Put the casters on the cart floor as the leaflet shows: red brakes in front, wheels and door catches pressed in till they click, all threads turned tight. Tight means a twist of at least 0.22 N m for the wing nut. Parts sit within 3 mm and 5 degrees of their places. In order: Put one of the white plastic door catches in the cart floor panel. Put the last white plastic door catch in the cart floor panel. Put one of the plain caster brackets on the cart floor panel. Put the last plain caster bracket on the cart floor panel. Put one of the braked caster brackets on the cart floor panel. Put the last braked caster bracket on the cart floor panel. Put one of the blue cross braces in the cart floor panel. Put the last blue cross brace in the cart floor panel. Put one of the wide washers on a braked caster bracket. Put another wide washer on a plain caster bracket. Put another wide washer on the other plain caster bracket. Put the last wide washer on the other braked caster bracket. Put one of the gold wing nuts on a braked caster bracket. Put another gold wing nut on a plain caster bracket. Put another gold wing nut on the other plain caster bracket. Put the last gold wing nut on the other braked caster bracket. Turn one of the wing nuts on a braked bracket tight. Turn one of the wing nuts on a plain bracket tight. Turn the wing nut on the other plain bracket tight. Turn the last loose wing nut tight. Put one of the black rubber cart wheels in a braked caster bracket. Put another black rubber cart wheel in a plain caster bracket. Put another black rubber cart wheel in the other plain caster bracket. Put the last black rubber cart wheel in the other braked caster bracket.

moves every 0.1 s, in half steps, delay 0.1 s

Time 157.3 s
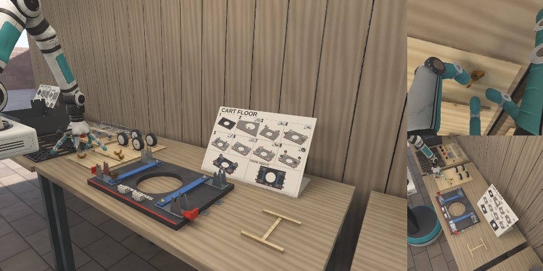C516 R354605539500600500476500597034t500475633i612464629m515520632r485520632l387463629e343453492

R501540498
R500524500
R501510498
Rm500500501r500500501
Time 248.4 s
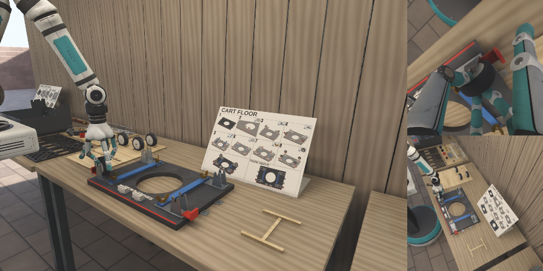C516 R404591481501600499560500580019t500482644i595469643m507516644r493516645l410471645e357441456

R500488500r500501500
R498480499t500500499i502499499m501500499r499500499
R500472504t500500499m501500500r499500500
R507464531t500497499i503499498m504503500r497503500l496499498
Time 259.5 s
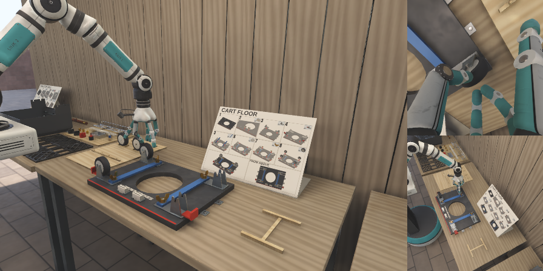C516 R434584528500600500560500580024t500480644i600467640m508518645r491518646l411471645e374456478

R425498599t500494502r493505501l482495489
R424502601t500497501i505499496m505502501l487496491
R423502603500498500500t500498501i504499496l492497493
R423502603i505499496r499500500l495498495
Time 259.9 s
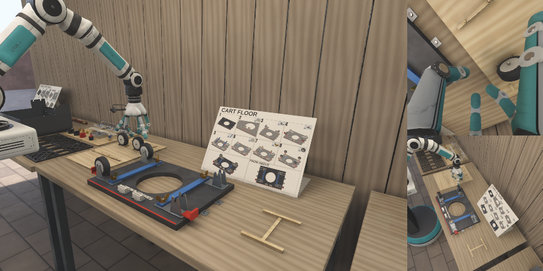C516 R418583550500600499560500580041t500472646i607465634m516523646r484524646l393465635e367458487

R424502601i505498495m501501500
R424502601
R427502600
R432502593i501500499
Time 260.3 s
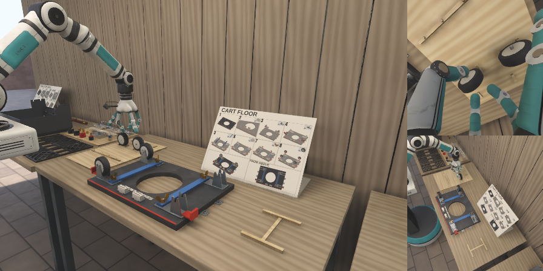C516 R402583572501600499560501580043t500471647i612464630m518524646r483524646l392465633e361464499

R439504581
R463514548
R488526514
R501520498
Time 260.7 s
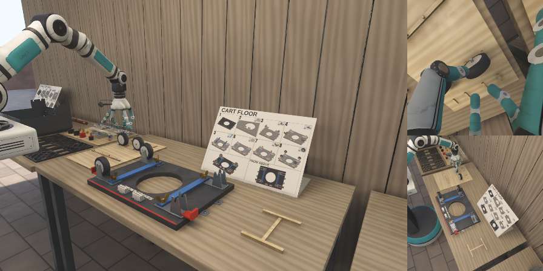C516 R389584589501600499559501580044t500471647i612464629m518524646r483524646l392465633e357471508

hold
hold
hold
hold
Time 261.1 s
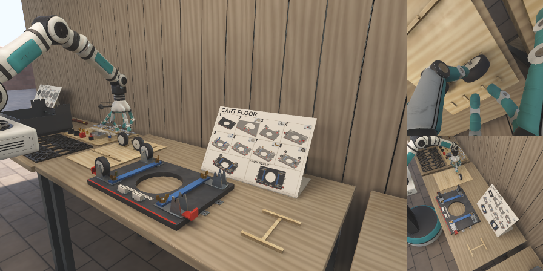C516 R389587590500600499559500580044t500471647i612464629m518524646r483524646l392465633e357472508

hold
R502500496
hold
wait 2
R500520496502500501500
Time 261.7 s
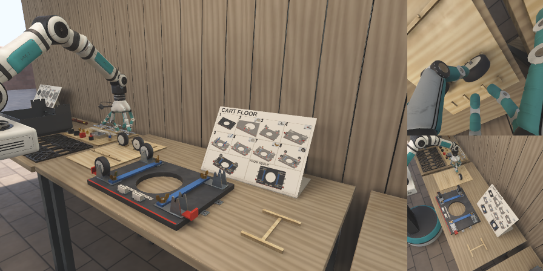C516 R389587589500600499559500580044t500471647i612464629m518524646r483524646l392465633e357472508

R500538496
R502546496
R501540498
R501524498
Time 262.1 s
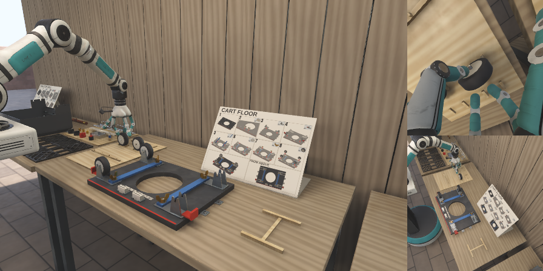C516 R389594589500600500560500580044t500471647i612464629m518524646r483524646l392465633e358475510

hold
R499500497
hold
hold
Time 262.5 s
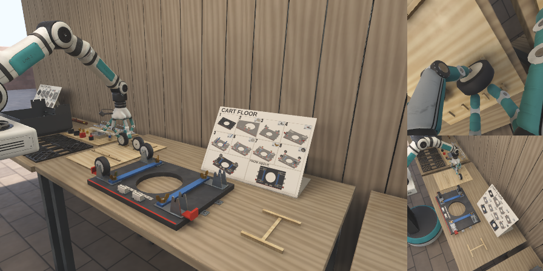C516 R389596589500600500560500580044t500471647i612464629m518524646r483524646l392465633e358476511

hold
Rt500503500m498498500r502497500l496499496
Rt500507500m496495500r504495500
Rt500510500m494492500r506492500
Rt500511500m493491500r507491500
Rt500505500m496494500r503496500
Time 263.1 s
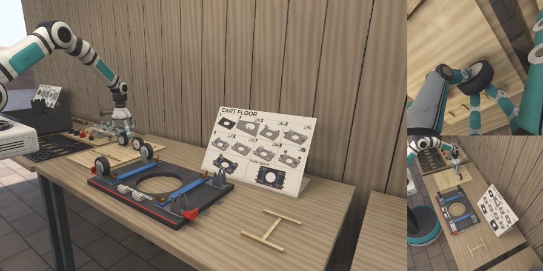C516 R389596589500600500560500580030t500478647i612464629m514519647r487519647l392465633e358476511

Rt500500499m499498500r500499500
Rt500513492i498501502m494491494r506490493l497499497
Rt500525484i495501504m488483487r513482487l500500499
Rt500532477i494502505m484477481r517476481l503501502
